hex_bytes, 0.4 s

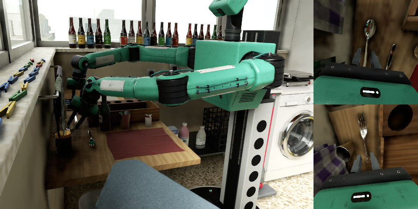R -410 362 1231, -13 99 -5, 91 13 39, 26. L -352 394 994, -53 85 4, 82 50 29, 27. Camera 450, 1 28 96, 100 -3 0

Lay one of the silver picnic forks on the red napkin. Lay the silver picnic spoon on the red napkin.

85D7F8A997A388C8AFC8681B845958800800800C81
